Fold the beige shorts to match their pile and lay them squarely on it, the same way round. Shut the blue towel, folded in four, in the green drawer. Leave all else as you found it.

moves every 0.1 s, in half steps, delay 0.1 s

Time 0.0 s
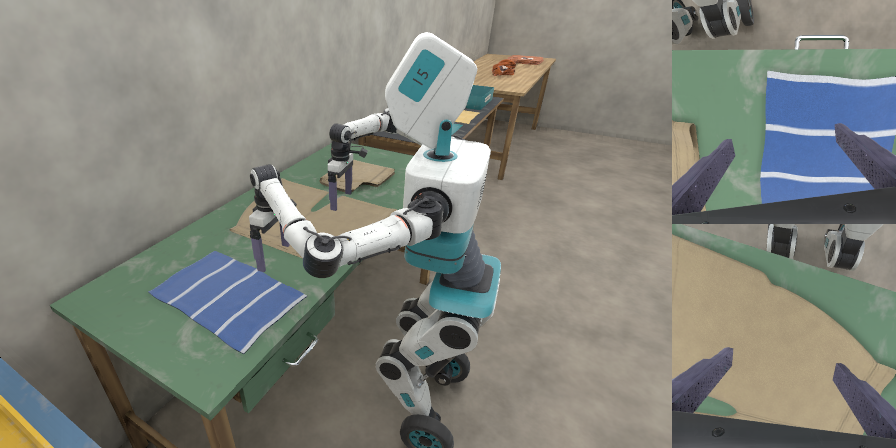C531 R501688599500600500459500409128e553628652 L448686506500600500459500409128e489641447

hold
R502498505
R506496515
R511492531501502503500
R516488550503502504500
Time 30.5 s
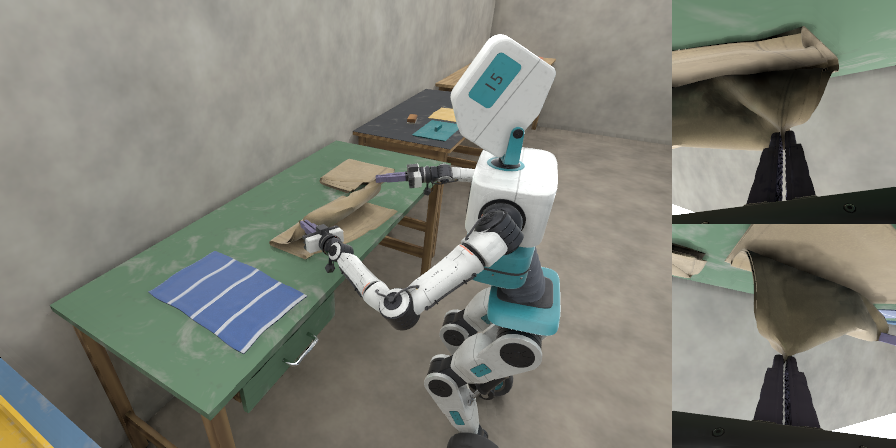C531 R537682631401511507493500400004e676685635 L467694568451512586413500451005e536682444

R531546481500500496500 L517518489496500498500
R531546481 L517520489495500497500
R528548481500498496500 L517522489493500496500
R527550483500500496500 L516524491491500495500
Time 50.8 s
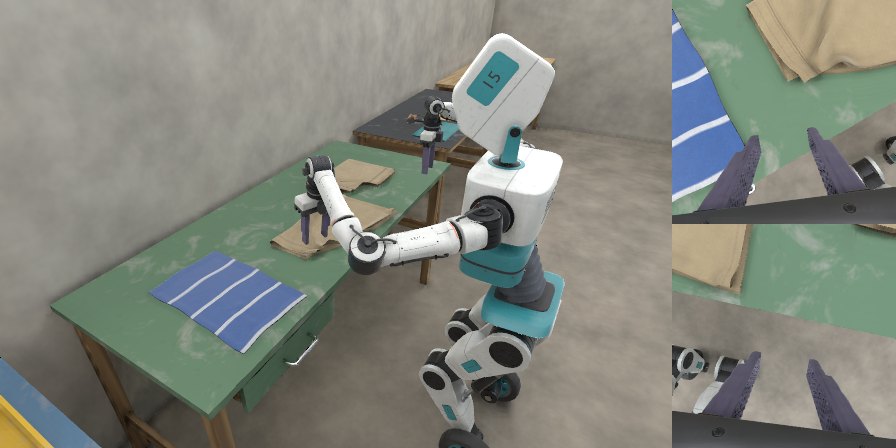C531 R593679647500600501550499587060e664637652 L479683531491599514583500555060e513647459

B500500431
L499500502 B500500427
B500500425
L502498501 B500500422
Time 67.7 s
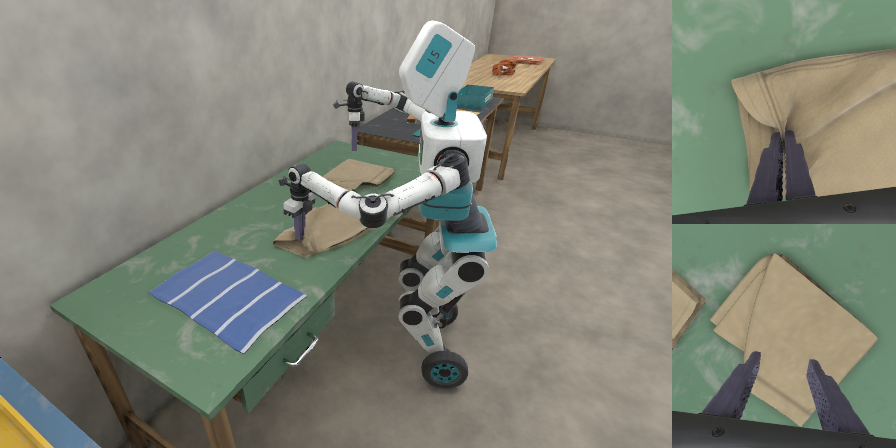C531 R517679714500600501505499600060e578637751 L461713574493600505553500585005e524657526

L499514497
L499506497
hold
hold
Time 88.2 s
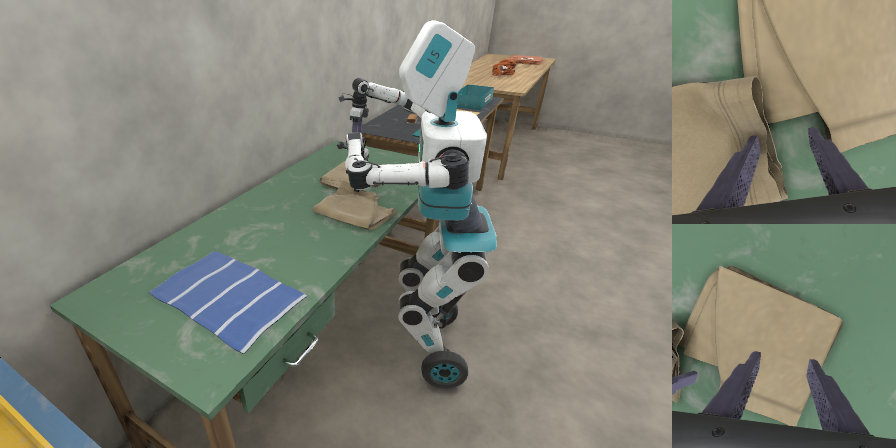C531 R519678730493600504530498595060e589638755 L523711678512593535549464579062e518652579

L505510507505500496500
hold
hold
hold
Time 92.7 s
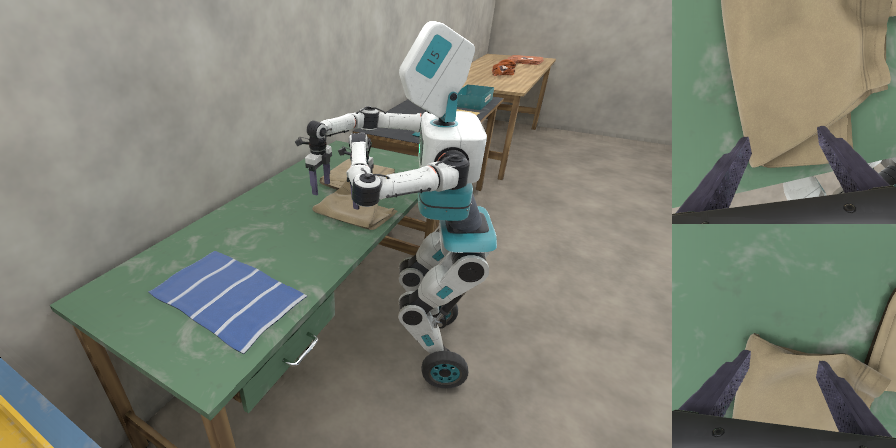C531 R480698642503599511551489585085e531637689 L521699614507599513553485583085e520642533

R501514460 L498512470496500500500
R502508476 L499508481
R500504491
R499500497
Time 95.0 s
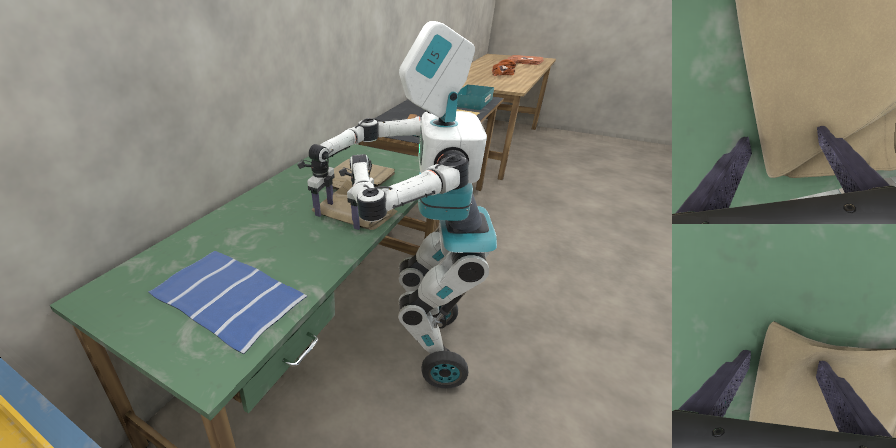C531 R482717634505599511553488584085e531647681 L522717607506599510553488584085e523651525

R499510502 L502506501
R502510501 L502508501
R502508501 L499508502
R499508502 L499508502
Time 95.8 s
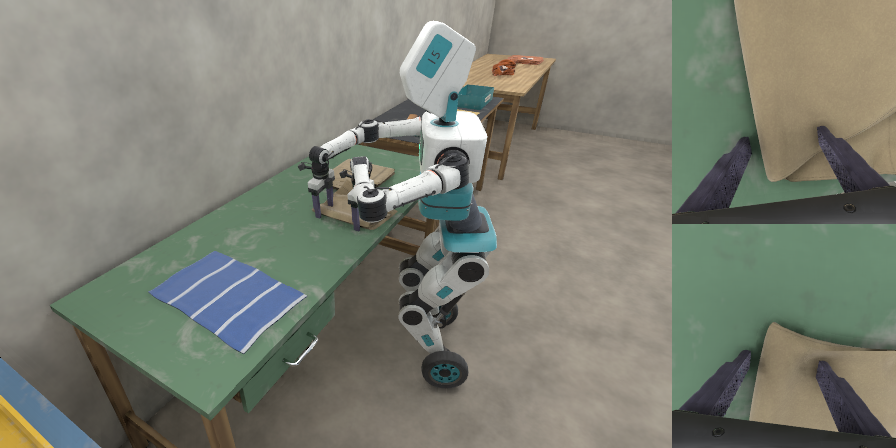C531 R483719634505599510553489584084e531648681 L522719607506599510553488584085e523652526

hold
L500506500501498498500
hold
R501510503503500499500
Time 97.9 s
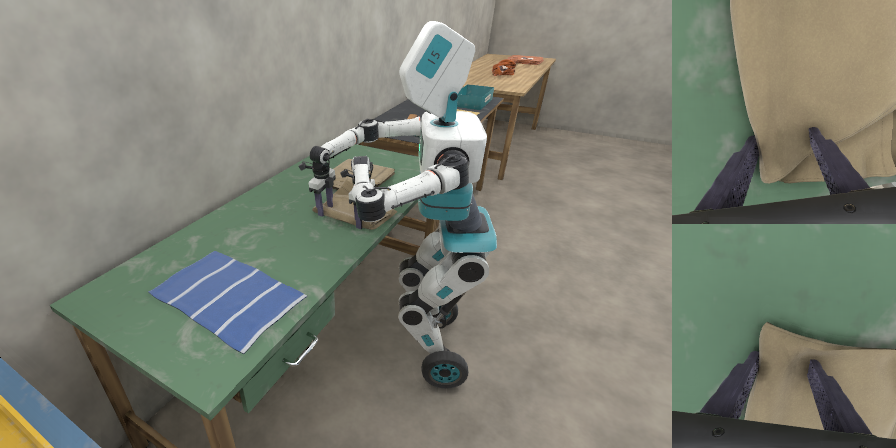C531 R484719636505599511553488584062e531648683 L523719609506599511553488584064e523653527

R507510513 L508508511
R508510515506500497490 L506506510502500496490
R507508513506500497490 L508506511
R508508514505500496490 L508506511504500497500
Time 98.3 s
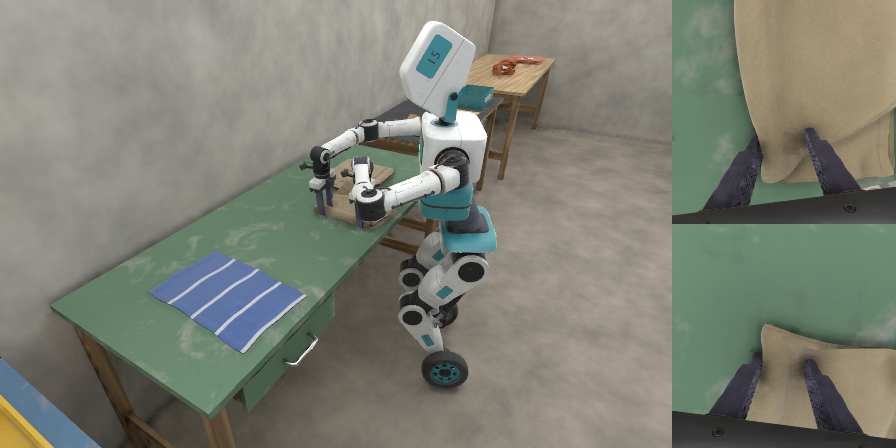C531 R484719637506599512553486584053e531648684 L524719610507599512553486584054e523653528

R507510513
L504506502501500498497
hold
hold
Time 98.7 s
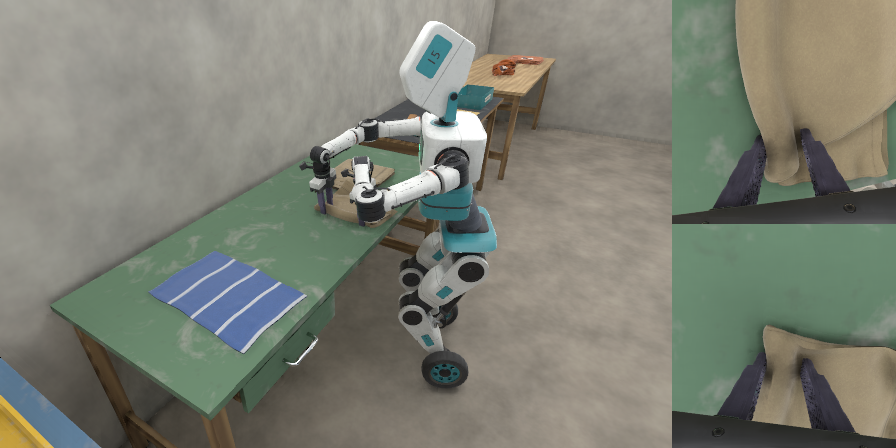C531 R485719638507599513553485583043e531648684 L525719612508599513553485584043e523654528

hold
hold
R502508505503500499490 L500506500500500500490
R502508508503500499490 L502508501500500500490
R504508509503500499490 L504508502500500500493
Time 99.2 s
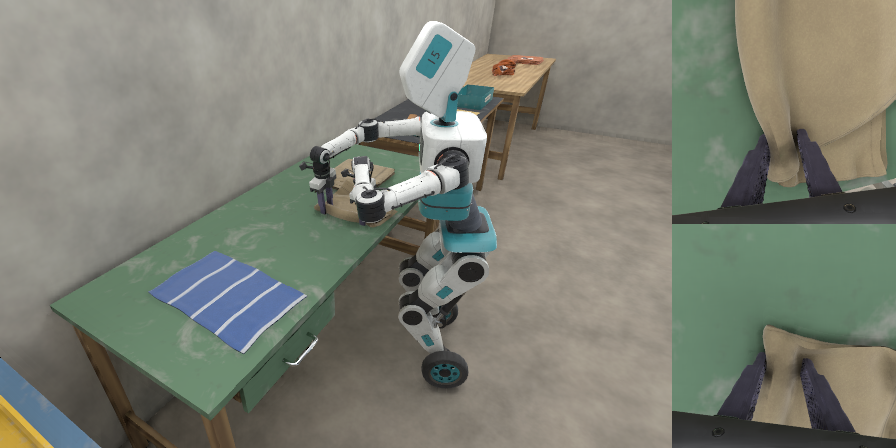C531 R485719638507599514553485583044e531648684 L525719612508599514553484583034e523654528

R506508510 L504508505
R505508512 L504508505499500497500
R503508506501500498492 L504508505
R503508506 L504510505
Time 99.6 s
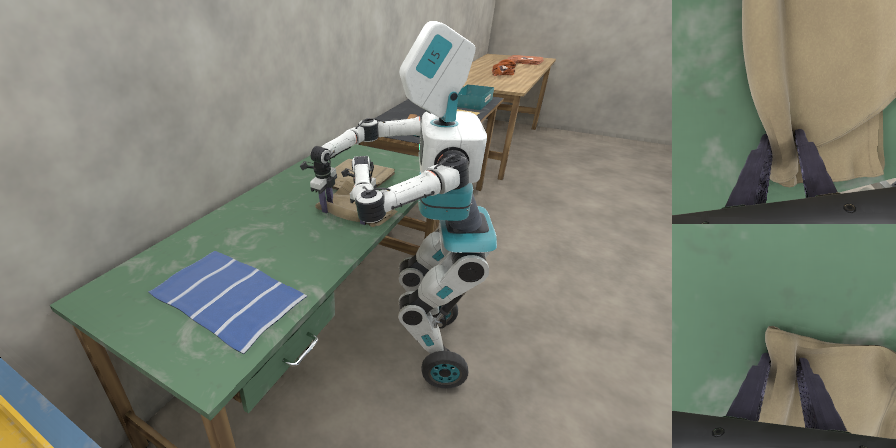C531 R486719639508599515553483583034e531648685 L525719613508599515553483583029e523654528

R502508505 L504508502500500500496
L504508502500500500509
R498502499 L498502499
hold
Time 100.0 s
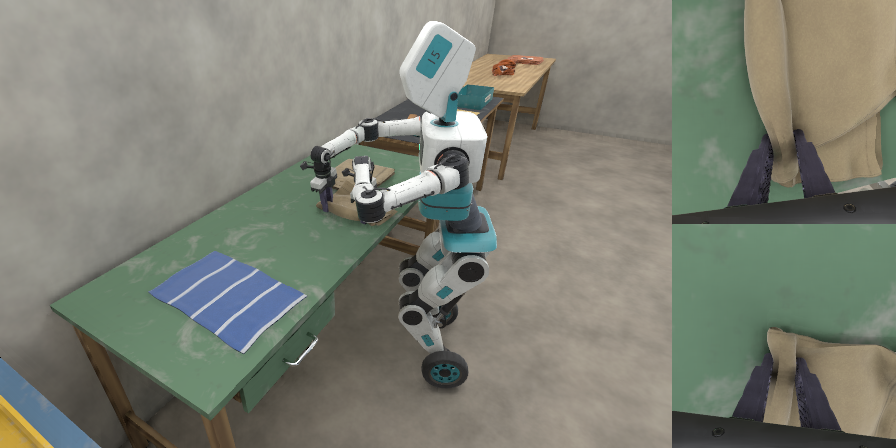C531 R486719640509598515553482583027e531648685 L525719614508598515553483583026e522654528

hold
L500504500
hold
R499504502500500500490 L500504500500500500490
R501504503500500500490 L502504501500500500490
R503506504500500500490 L503506504500500500490
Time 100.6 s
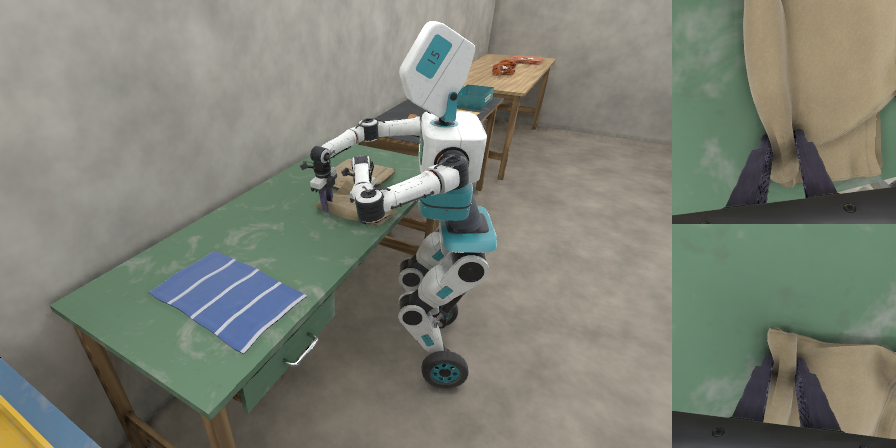C531 R486719640509598515553482583027e531648685 L525719614508598515553483583028e522654528

R502508505500500500490 L503508504498500499490
R500510504500500500490 L504510502498500499490
R502510505500500500490 L504508502498500499490
R503508506500500500490 L502508501498500499491
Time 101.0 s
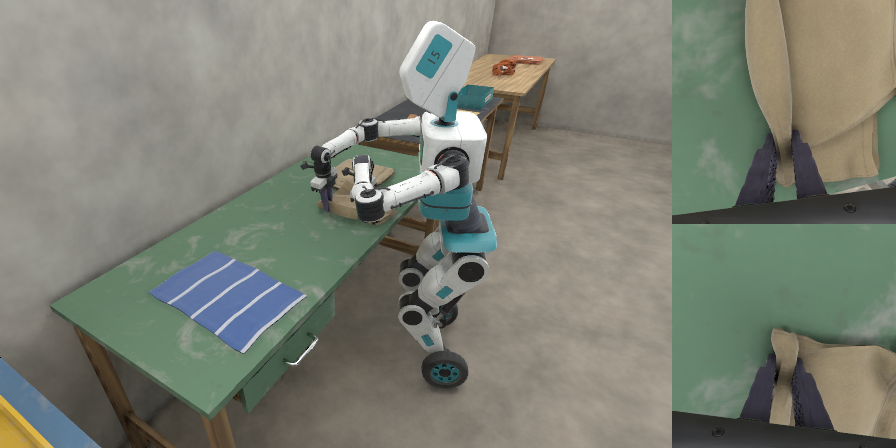C531 R487719640509598515553482583019e531648685 L526718614508598515553482583018e522654529

R500510504500500500492 L502510501498500499492
R500510504500500500492 L503510499498500499492
R500510504500500500493
hold
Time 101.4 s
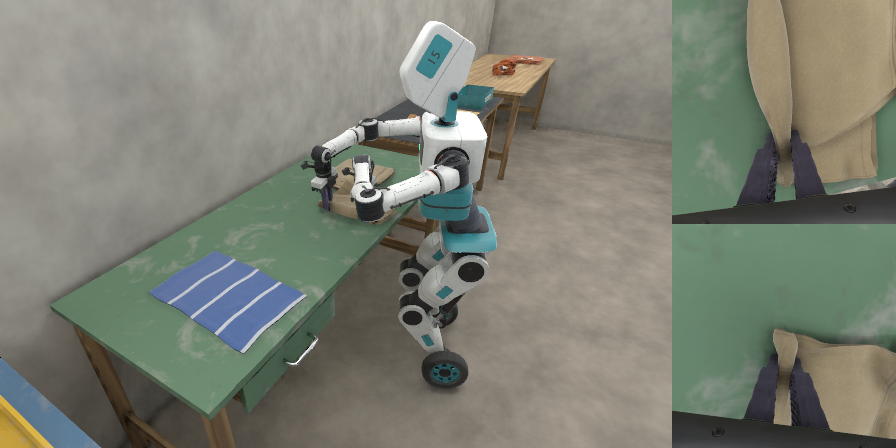C531 R487719641509598515553482583014e531648686 L526718615508598516553482583017e522654529

hold
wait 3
R500504504 L503504499
R501498507 L504498500497500501500
R501488510499500502500 L504488505
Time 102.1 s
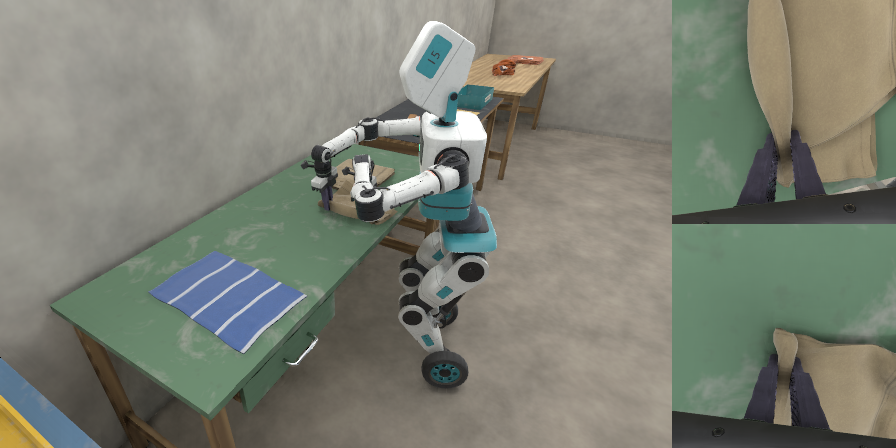C531 R487719641509598515553483583014e531648686 L526718615508598515553483583016e522654529

R503474511498500504500 L505476507496500500500
R503464511498498504500 L506466510495500502500
R505458512498498504500 L505460512
R505456512496500503500 L505458512496500503500
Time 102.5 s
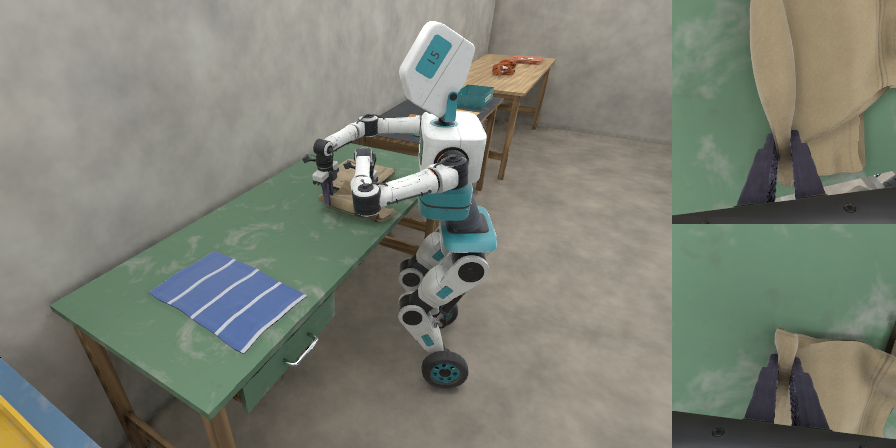C531 R488712643506599514553485584014e531645691 L527712617507599512553486584016e520651533

R503458511496500503500 L505458512496500503500
R503460511498500504500 L503462511496500503500
R504466509498500504500 L504468509
R502476505 L503478506497500501500
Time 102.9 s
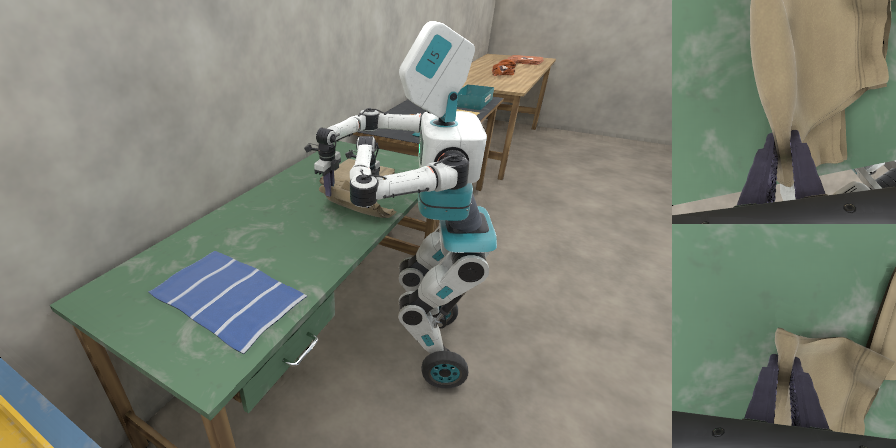C531 R489703646503599512553489584014e532640697 L528703619505599510553489584016e518646538

R501486503 L501488503
L500494500
L500498500
hold
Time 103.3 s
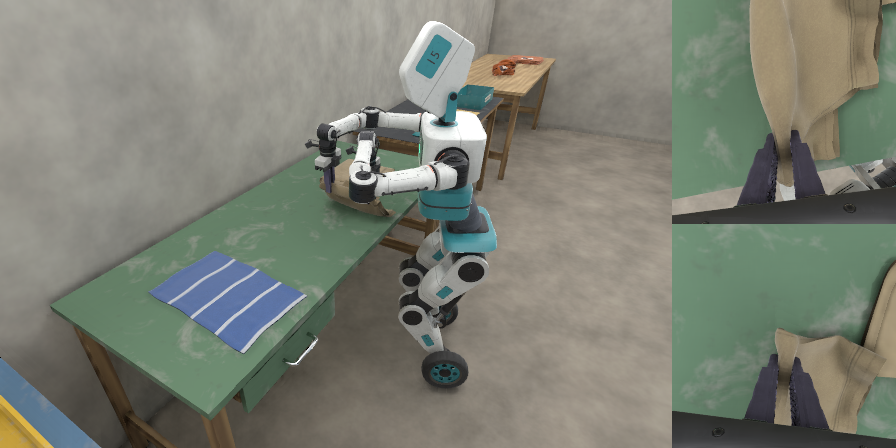C531 R489700646503599511553489584014e533639698 L528700620505599509553490584016e517644540

hold
R501492503497498501500 L503494506501500503500
R502482505496498500500 L507484513
R505466512496500503500 L509466516500502504500
R508452518497502505500 L510452519496502507500
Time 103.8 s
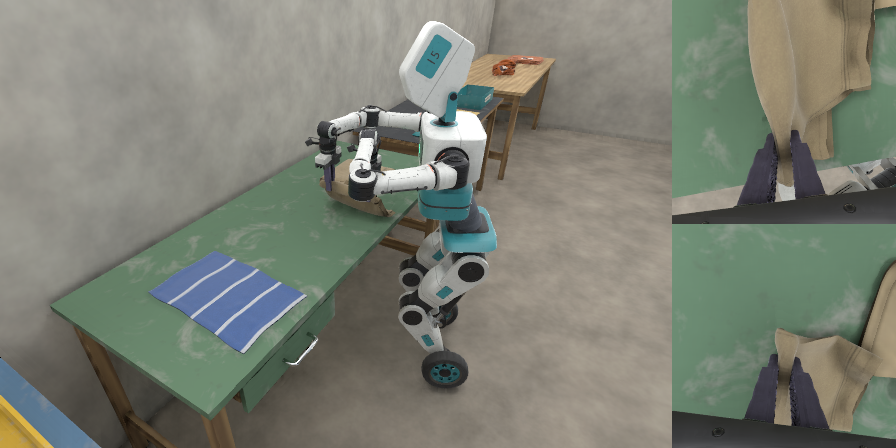C531 R489698647503600509553491585014e533638700 L529698622503600509553491584016e517643541

R511440526495502509500 L511440522495502509500
R512432529493502508500e520460543 L510434524495502509500
R511428526493504508500e525446541 L506430522495504509500
R509428525495506509500 L505428516493506508500e509430534
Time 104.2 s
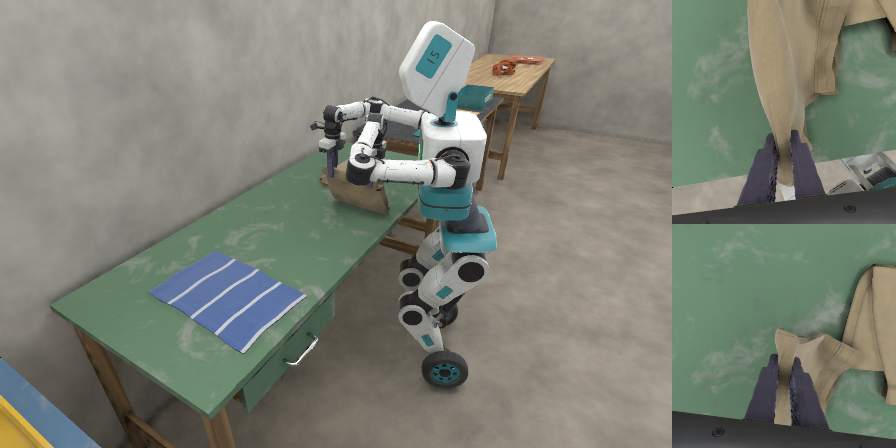C531 R492686652497600506554497584014e537632708 L531686626497600506555496584016e516633550

R510428528496510507500 L500426512495510509500e515420522
R510428528496516507500e527450526 L496428507496516507500e520424509
R511430526496520507500e530448523 L492432502496522507500e522432501
R512436527496524507500e527462522 L488436498498524508500e525440496
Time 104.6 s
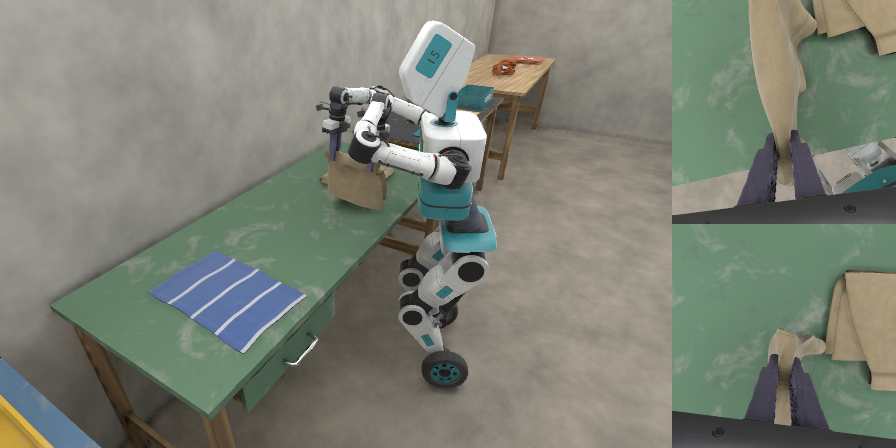C531 R494668659490599502562505578014e543621715 L530668629491600502563504577016e519617556

R513450526496526507500e527466522 L487448495498524508500e521452491
R515464522497526505500e530464521 L486462492497524505500e515470490
R517476519497526505500e526474519 L485476490495526504494e513478489
R518482517495526504500 L483484489495526504494e514478487
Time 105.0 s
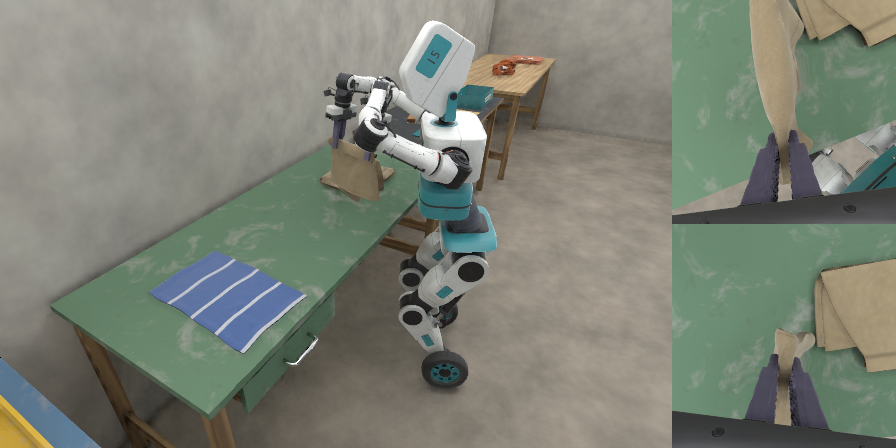C531 R497658664486599501576510564013e549612720 L527658628486599502576509564012e523607554

R518486517496526503500 L483486489495526504494e508486489
R517488514496526503500 L483488489495526504500
R518490512495526504500 L482490490495526504500
R521492511495526504500 L481492492494526503500e506492494
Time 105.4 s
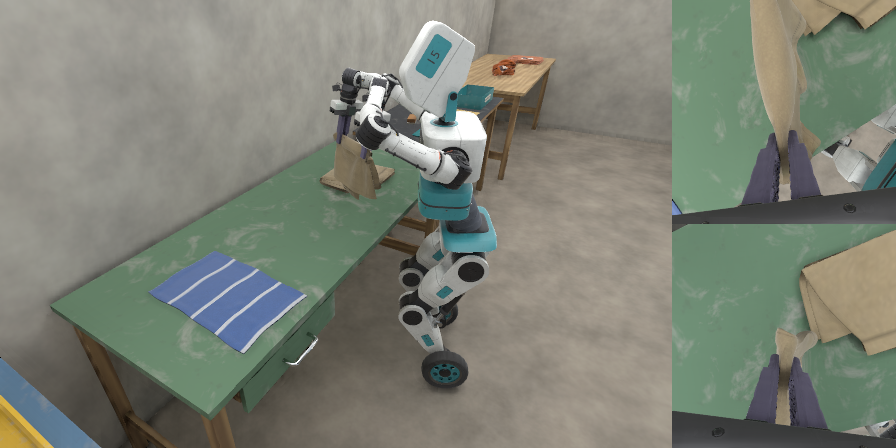C531 R501655667483599501586514549012e554610725 L524655626484599502586513549011e525604552

R521492511495526502500 L481492492494526503500e511484492
R522494510495526502500 L481492492494526503500e508490493
R521494507495526502500 L481494492494526503500
R522496505493526501500 L481496494494526503500
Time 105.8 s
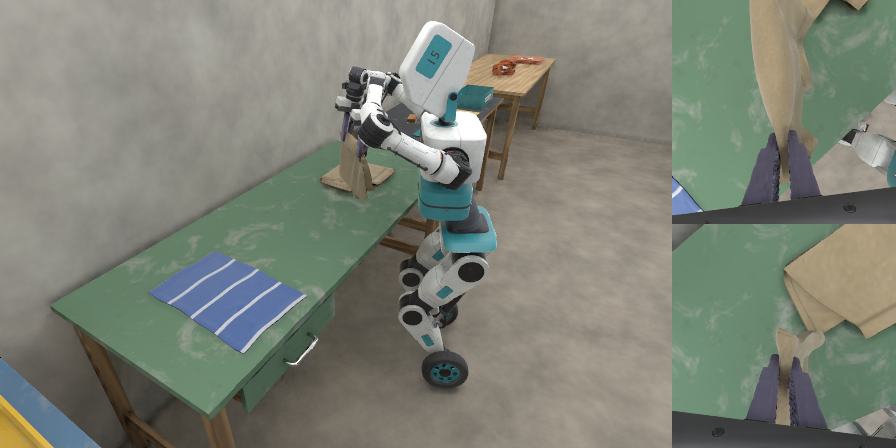C531 R506653669480598500594519528012e558610729 L519653624481598501595518527011e526602550

R520496504493524501500 L481496497492524502500e504492500
R516498504495520502500 L484498496492520502500e511482501
R512498502495514502500 L490498497495514502500e507488499
R509498500496508500500 L494500499497508501500
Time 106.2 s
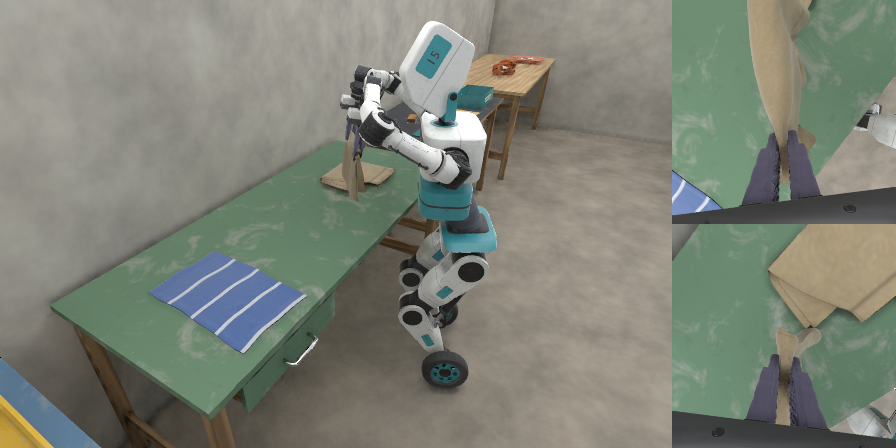C531 R510653670479598499597521511012e561609732 L516653623479598499597521510010e527601550

L496500498
hold
hold
hold
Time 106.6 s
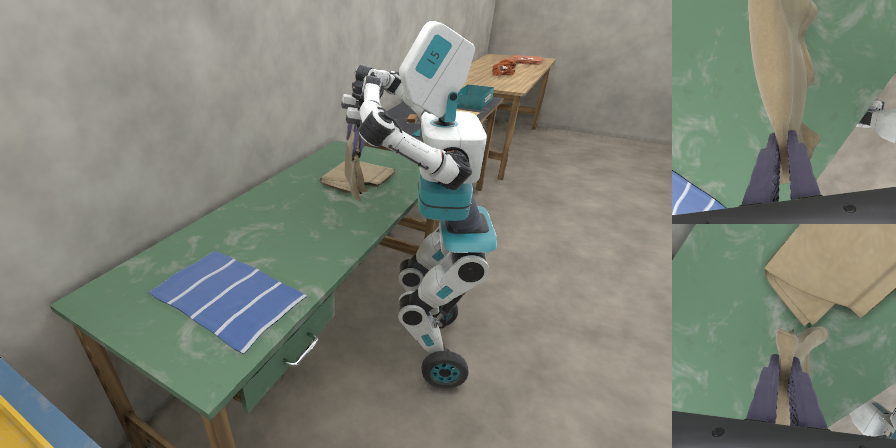C531 R511653670479598498597521508012e562610733 L515653623479598499597521508010e527601550

B500500499
B500500492
B500500480
R501500503 L502500501 B500500467
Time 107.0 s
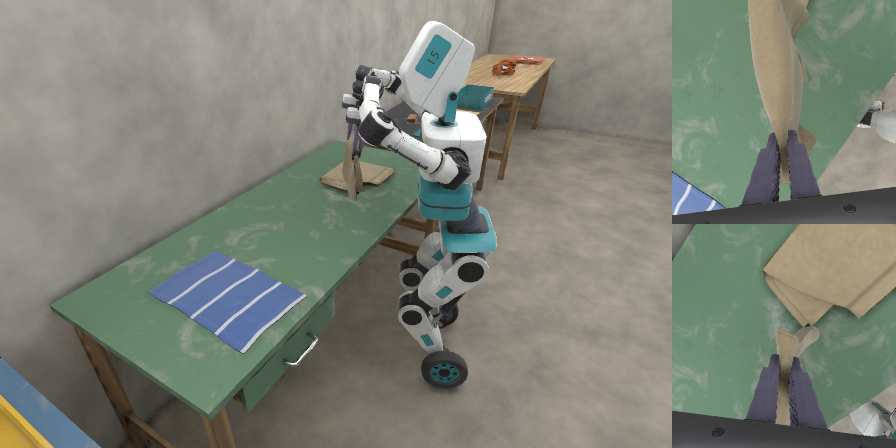C531 R512653671479598498598521506012e563610733 L515653625479598499598521506010e527601551

L501500503 B500500456
B500500446
R501498503 L500500500500502500500 B500500438
B500500432
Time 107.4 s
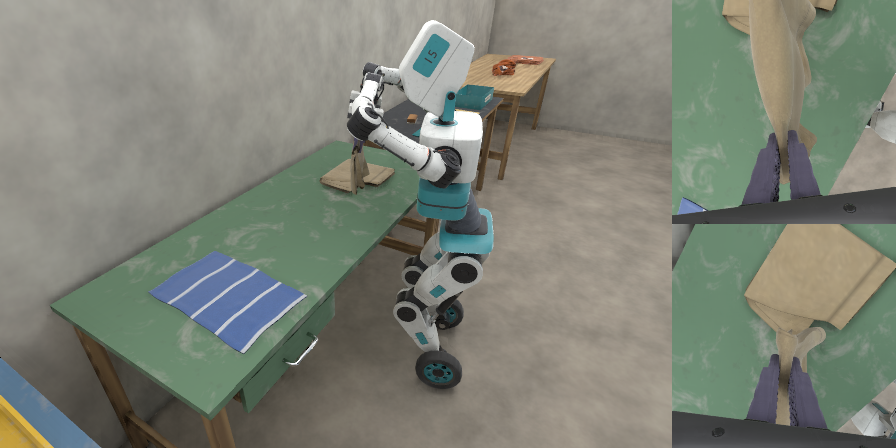C531 R521653686479598501597521492012e579610739 L517653639479598502597521492010e519601563

B500500428
R502500501500502500500 B500500426
B500500428
B500500432
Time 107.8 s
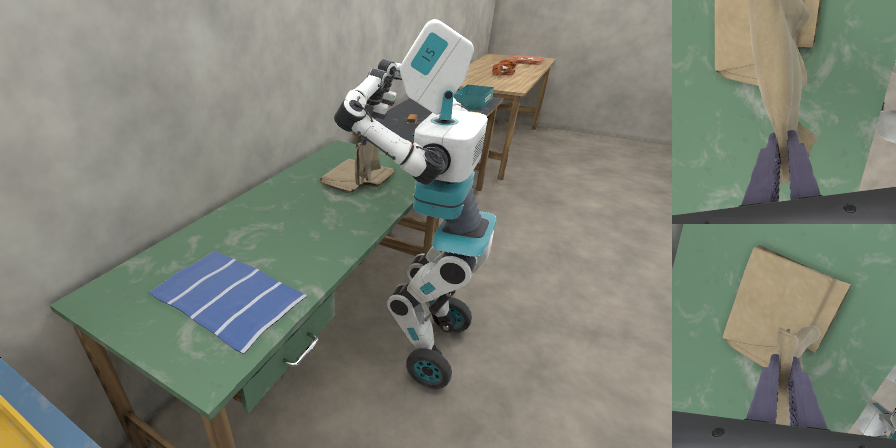C531 R539653705480598506593521470012e606610743 L524653660480598507593521470010e509601585

B500500437
R500498500 B500500445
B500500455
B500500466
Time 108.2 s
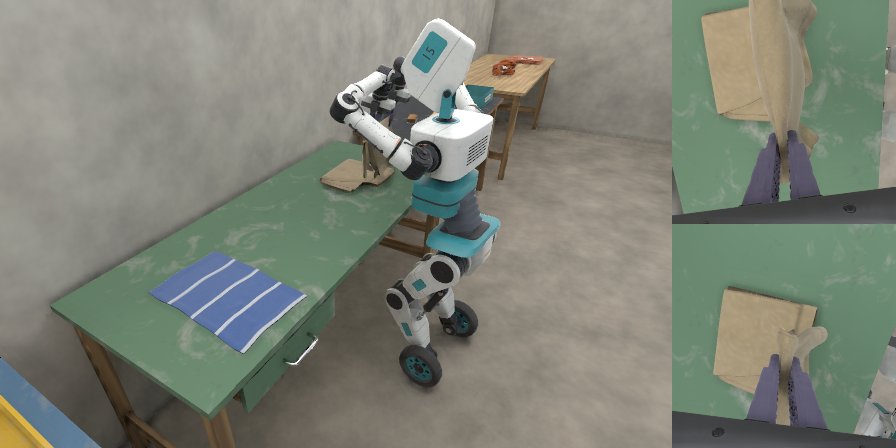C531 R555653716481598509587521455012e631610742 L533653675482598510587521454010e504601606

B500500478
R498498499 B500500490
L497500496
hold
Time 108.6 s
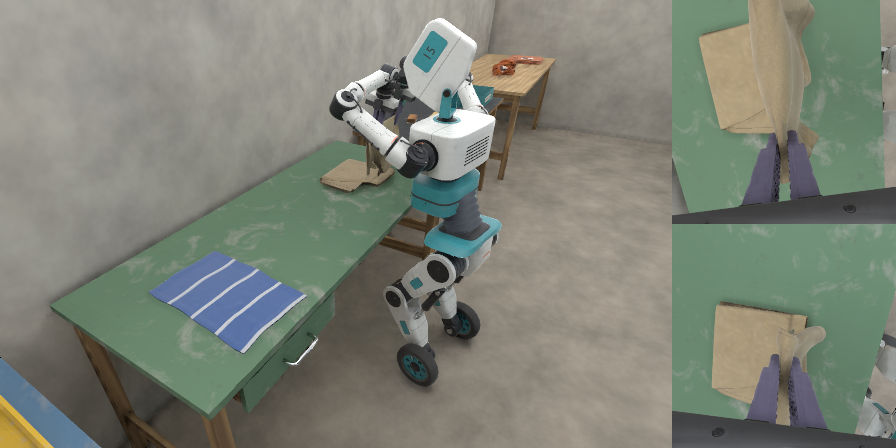C531 R562653720482598511583521448012e640610740 L537653681483598512583521448010e504601614

R500500500500500500500
hold
hold
hold
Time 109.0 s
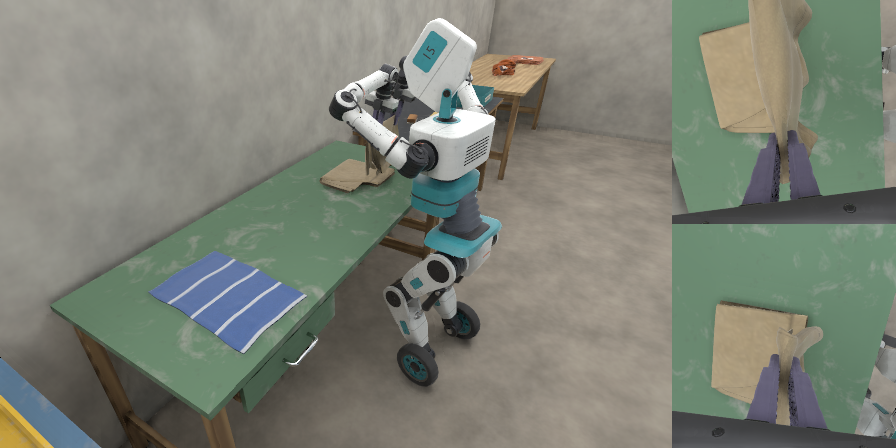C531 R562653720482598511583521449012e640610740 L537653680483598512583521448010e503601614

L500500500500500500500
hold
hold
hold
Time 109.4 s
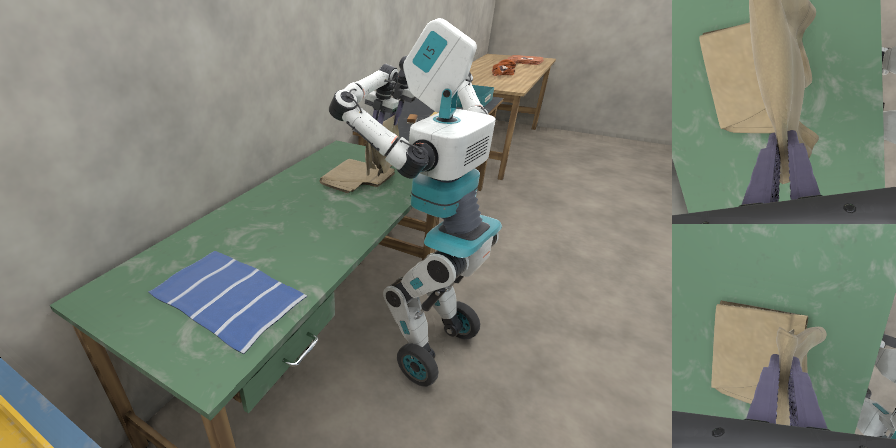C531 R562653720482598511583521449012e640610740 L537653680483598512583521448010e503601614

hold
hold
hold
hold
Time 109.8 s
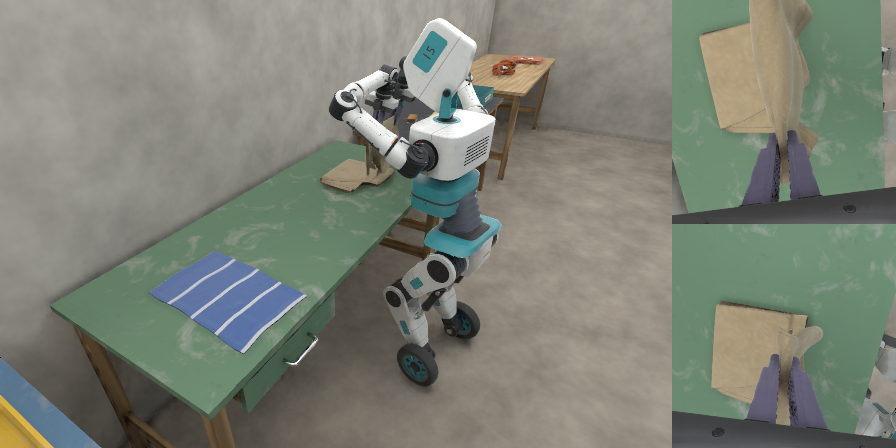C531 R562653720482598511583521449012e640610740 L537653680483598512583521448010e503601614

hold
hold
hold
hold
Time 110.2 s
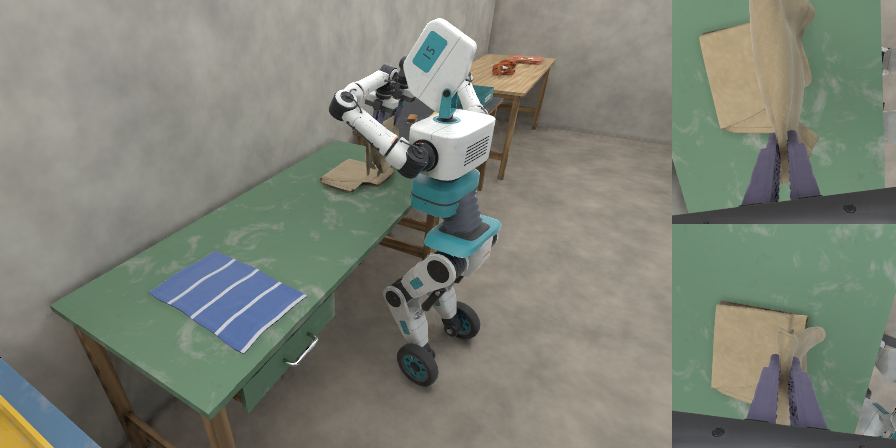C531 R562653720482598511583521449012e640610740 L537653680483598512583521448010e503601614

hold
hold
hold
hold
hold
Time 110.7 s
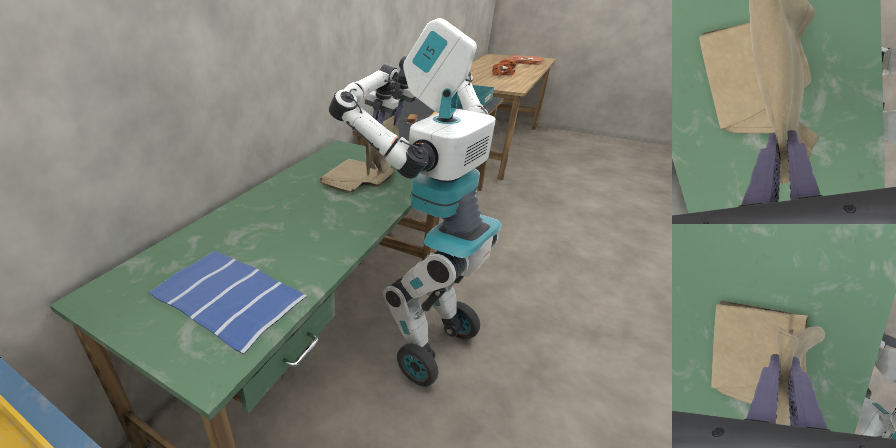C531 R562653720482598511583521449012e640610740 L537653680483598512583521448010e503601614

R498504499 L498504499
R496512503499502497500 L496512503496500498500
R493526505497502496500 L493526505
R488536509496502495500 L489536508496502495500
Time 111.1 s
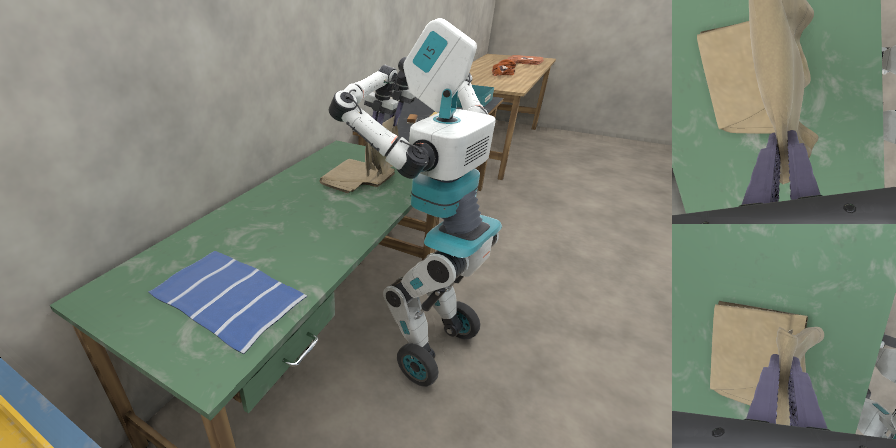C531 R561655720483598511583520448012e639610741 L536655681484598511583519448010e503602614

R484544512497500494500 L483544511496502495500
R479546514498500495500 L478548515496500495500
R474546518497500496500 L475546516497500494500
R471542520496500495500 L470542518498502495500
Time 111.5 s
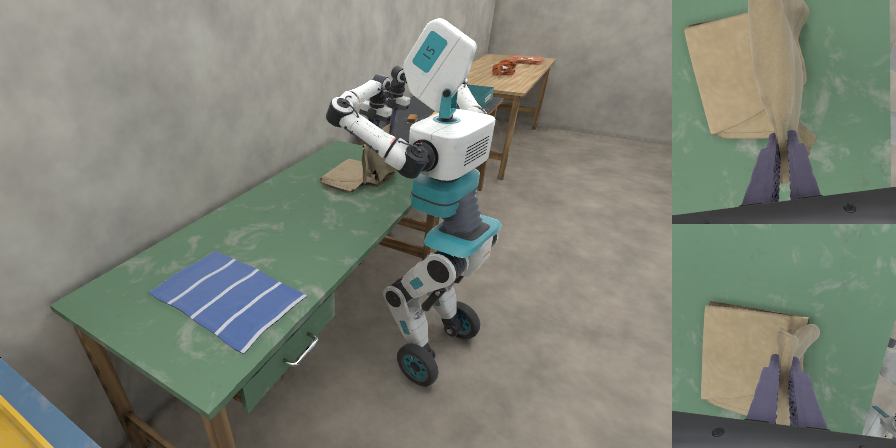C531 R557665723488599508584515448012e635614742 L532665684488599508584515448010e500607616

R467540519496502495500 L466540520497502496500
R466540520497502496500 L465540522497500496500
R467538523497500496500 L465538522497500496500
R467538523497500496500 L466538520497500496500
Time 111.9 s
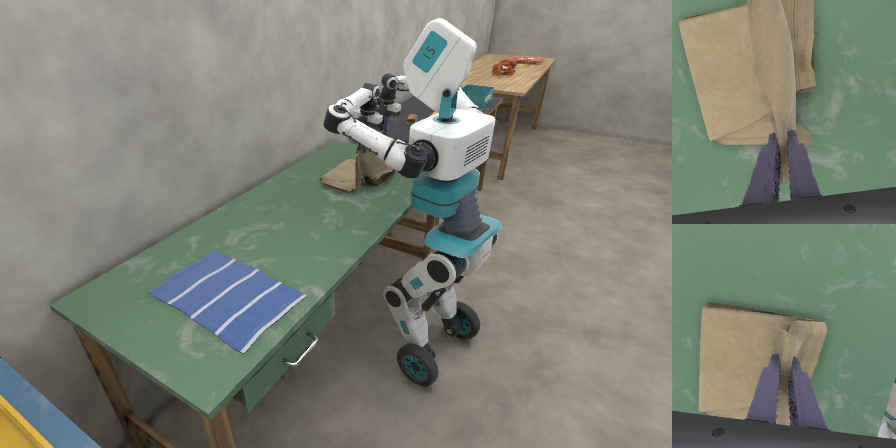C531 R550674728492600505584510447012e628618742 L525674688491599506584510447010e498614617

R465538522499500497500 L466538520497500496500
R465538522499500497500 L465540522497502496500
R465538522497500496500 L466540520497502496500
R465538522497500496500 L466538520497500496500
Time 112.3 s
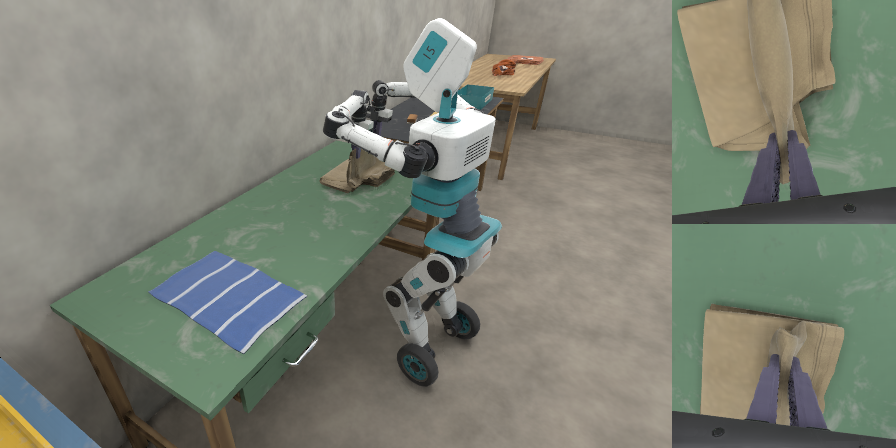C531 R543682732494600504585507447012e621623741 L518682692494600504584507447010e497620620

R465538522497502496500 L465538522497500496500
R467538523497502496500 L465538522497500496500
R465538522499500497500 L465538522498500495500
R465536522499500497500 L465538522498500495500
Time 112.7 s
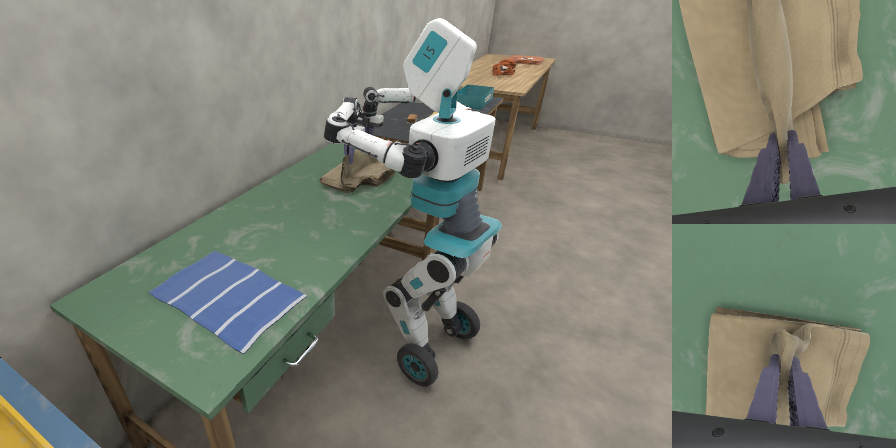C531 R534692738498600501585502447012e612627738 L509692698498600501585502447010e497626623

R465536522497500496500 L463536521497500496500
R464536524497500496500 L465536522497500496500
R468532521499500497500 L468532521
R472526519499500497500 L472526519499502497500
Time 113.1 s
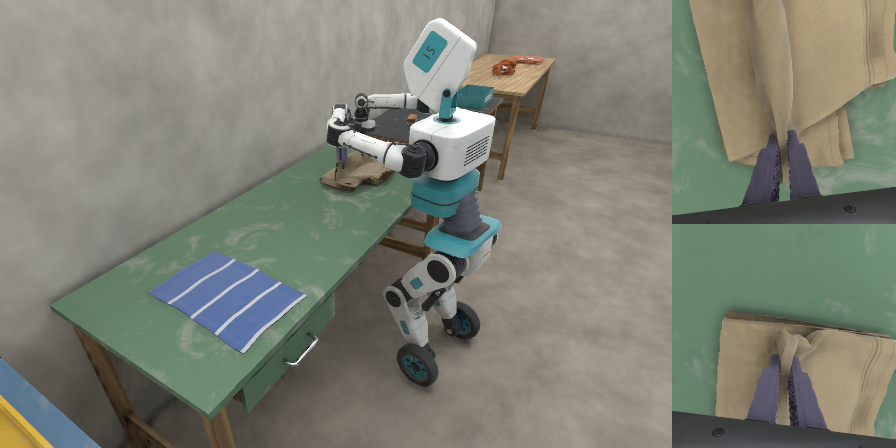C531 R526700743501600499585498447012e601633733 L501700703502600499585498447010e499632628

R480518512 L480518512
R489510508 L489512508498500499500
R495504504
L500500500
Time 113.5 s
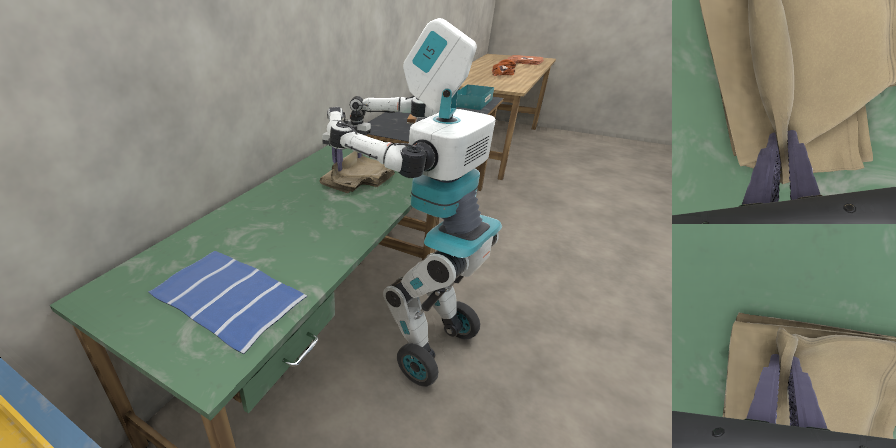C531 R522703745502600498585497447012e594636728 L497703705503600498585497447010e501635632

hold
hold
R493508505499502497500 L494508503
R484516512 L484518509
